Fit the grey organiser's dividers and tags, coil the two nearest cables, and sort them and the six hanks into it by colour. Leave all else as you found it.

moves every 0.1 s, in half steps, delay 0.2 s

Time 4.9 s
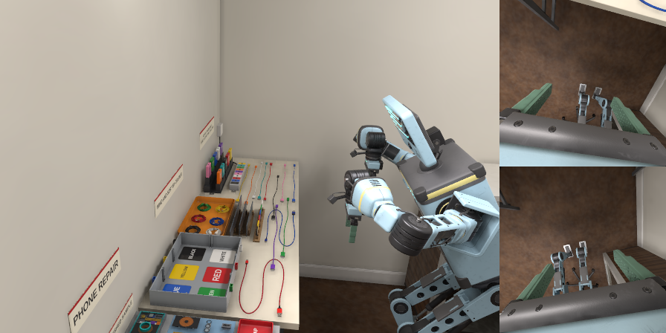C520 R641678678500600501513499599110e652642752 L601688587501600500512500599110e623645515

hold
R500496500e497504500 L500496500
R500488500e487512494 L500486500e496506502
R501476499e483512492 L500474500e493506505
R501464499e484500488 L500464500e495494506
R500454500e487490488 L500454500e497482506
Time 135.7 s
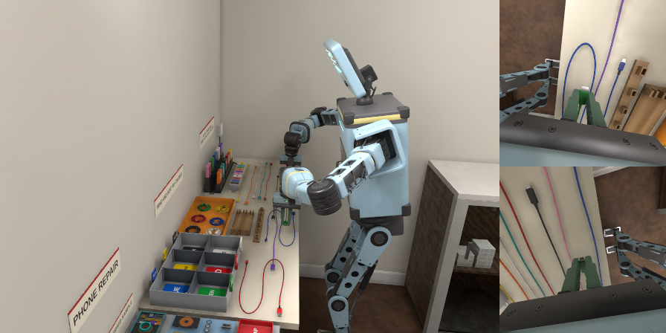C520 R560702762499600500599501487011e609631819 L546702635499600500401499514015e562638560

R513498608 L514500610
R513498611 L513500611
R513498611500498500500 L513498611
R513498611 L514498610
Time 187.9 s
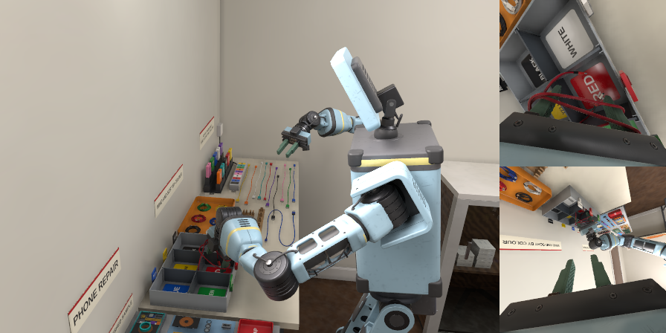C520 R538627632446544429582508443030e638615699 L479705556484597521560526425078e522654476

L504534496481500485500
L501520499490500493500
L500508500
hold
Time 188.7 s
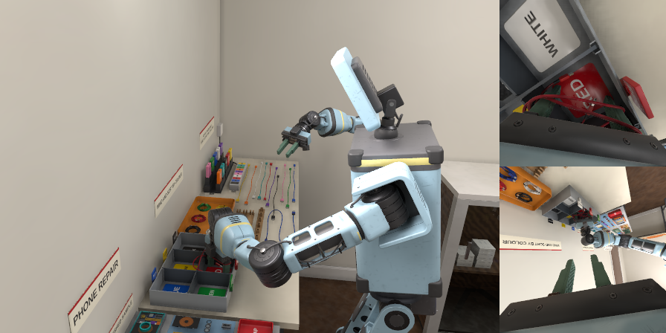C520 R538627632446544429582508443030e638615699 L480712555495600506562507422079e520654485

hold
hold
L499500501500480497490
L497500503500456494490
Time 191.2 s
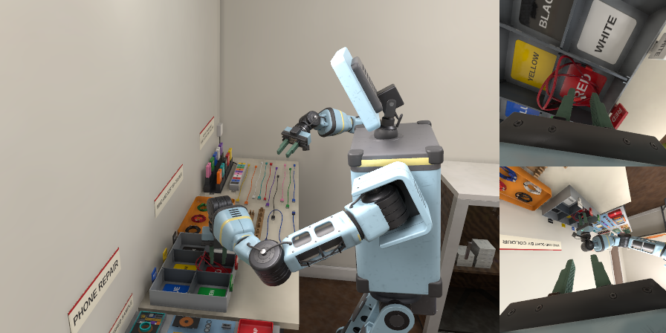C520 R538627632446544428582508443030e638615699 L480699555497600504600503498029e519652487

L504462498499578501500
L504460498497578503500
L506462500497578503500
L506460500497578503500
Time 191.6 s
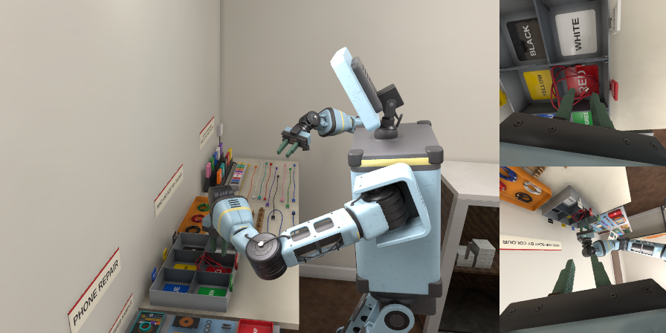C520 R538627632446544428582508443030e638615699 L481690555497600505583505444029e517646485

L504464498497572503500
L503478500499546501500
hold
hold
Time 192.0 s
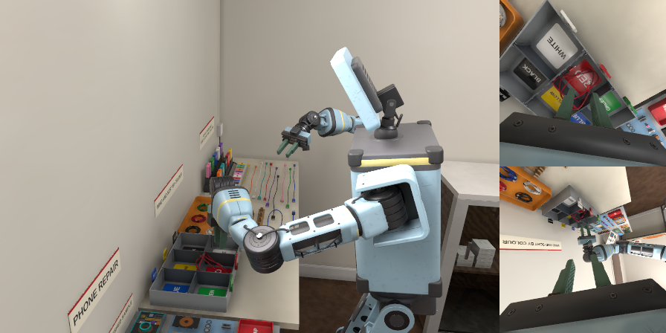C520 R538627632446544428582508443030e638615699 L482683555497600504543505410029e515641484

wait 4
L501500501
hold
hold
hold
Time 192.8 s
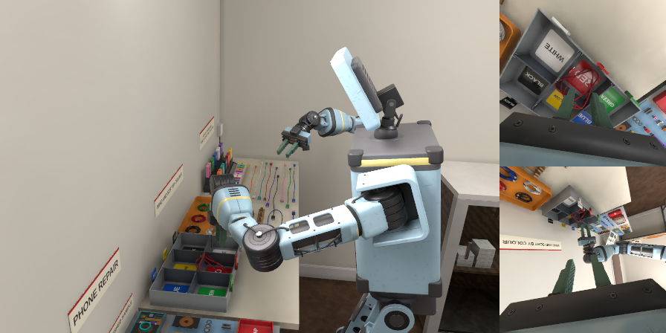C520 R538627632446544428582508443030e638615699 L482682555497600504540505409029e515641484

L490502502499530501500
L482504502496562502500
L480504501494574503500
L480504501496574502503
L480506501496576502500
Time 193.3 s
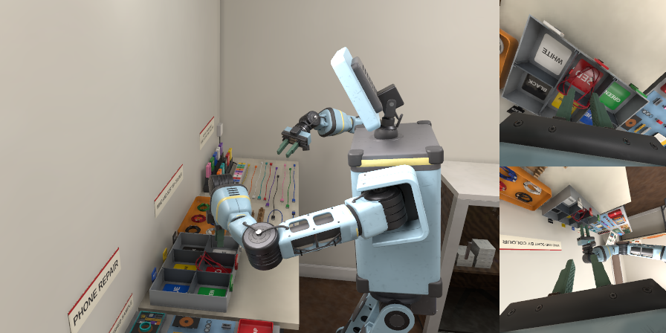C520 R538627632446544429582508443030e638615699 L480683556497600503512504401029e514639485

L480504501496576502500
L480506501496574502500
L479504503497574500500
L480504501496576499500
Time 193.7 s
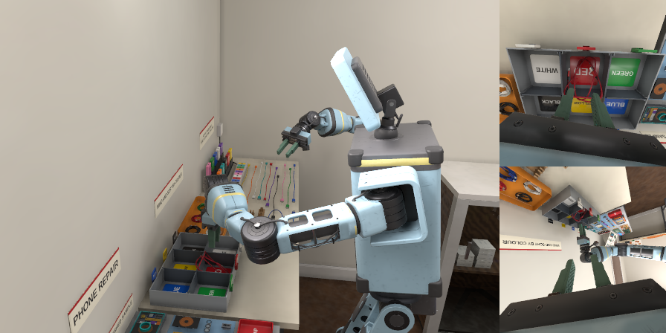C520 R538627632446544429582508443030e638615699 L476684556497600502458500409032e513636488

L480504501496576499500
L480506501499574499503
L480506501499574499500
L480506501499574499500
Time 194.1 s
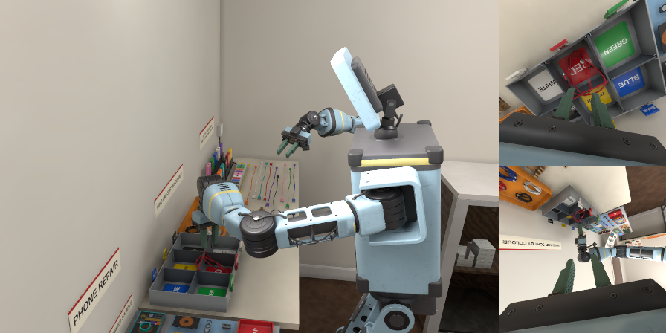C520 R538627632446544429582508443030e638615699 L471685556499600500416499446032e512633491

L480506501499572499500
L483516501500560500500
L487530502500546500500
L494542500499524499500
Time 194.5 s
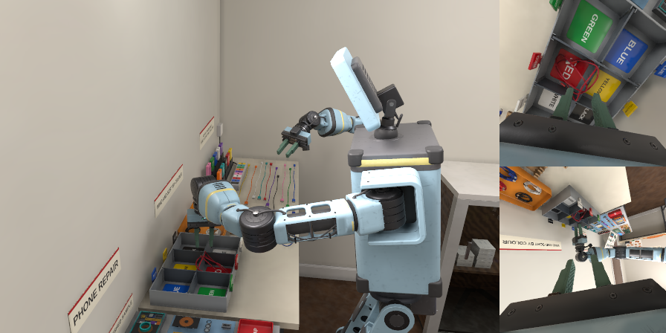C520 R538627632446544429582508443030e638615699 L467687557500600500400500496035e512632494

L497542500500508500500
L500542500
L500540500
L500526500
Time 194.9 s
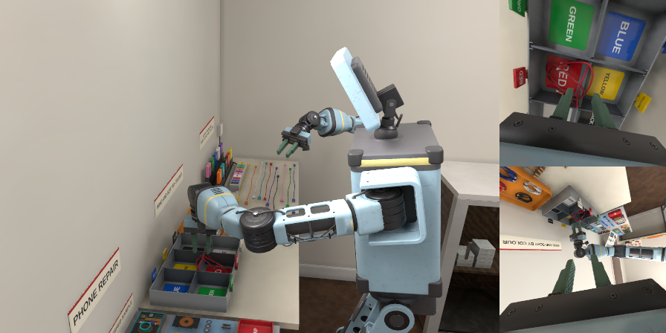C520 R538627632446544429582508443030e638615699 L466695557500600500401500511035e513636496

hold
hold
hold
L501504493
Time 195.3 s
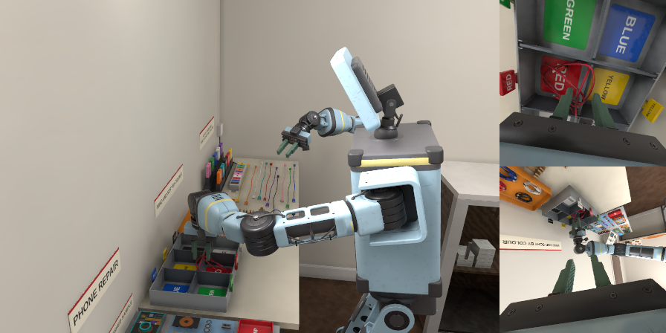C520 R538627632446544429582508443030e638615699 L466700557500600500401500511035e513637496

L499508489501498499497
L500508492
L500502497500500500497
hold
L500500500500500500497
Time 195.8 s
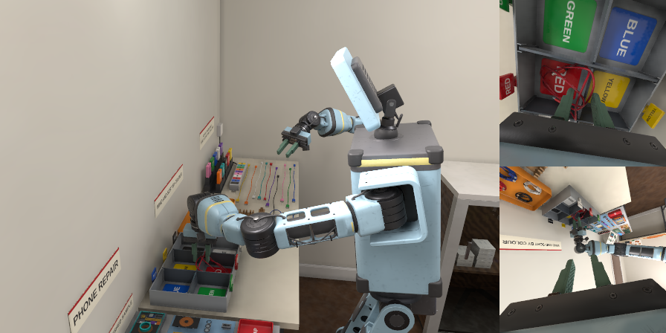C520 R538627632446544429582508443030e638615699 L466701555500600501401500510029e513638495

hold
L500500500500500500497
hold
L500500500500500500497
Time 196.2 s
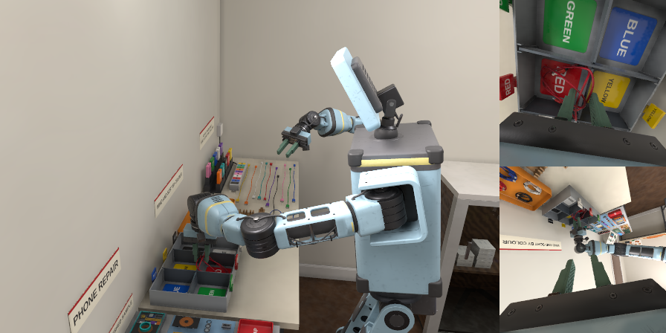C520 R538627632446544428582508443030e638615699 L466701555500600500401500511023e513638495

hold
L500500500500500500497
hold
L500500500500500500497
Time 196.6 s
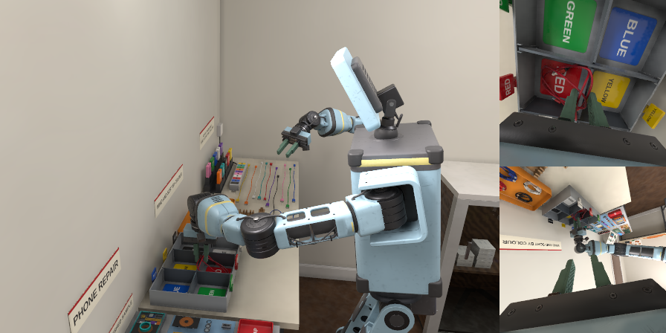C520 R538627632446544428582508443030e638615699 L466701555500600500401500511017e513638495

hold
L500500500500500500497
hold
L500500500500500500497
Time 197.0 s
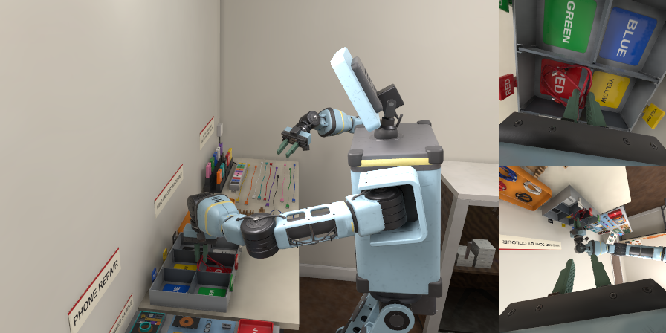C520 R538627632446544428582508443030e638615699 L466701555500600500401500511011e513638495

hold
L500500500500500500497
hold
hold
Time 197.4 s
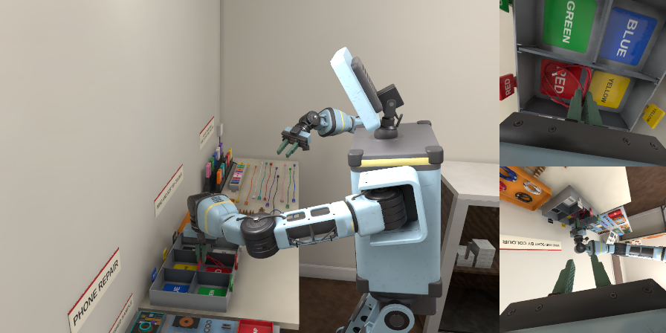C520 R538627632446544428582508443030e638615699 L466701555500600500401500511004e513638495

hold
L517500499
L534500498500500500507
L537506498
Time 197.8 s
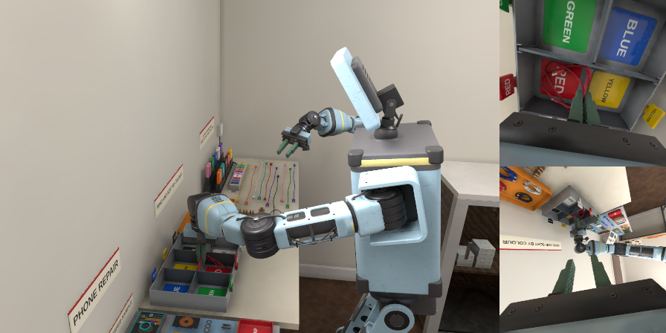C520 R538627632446544428582508443030e638615699 L467701555500600500401500511003e513638494

L531514498
L518526500
L508532500
L503532500
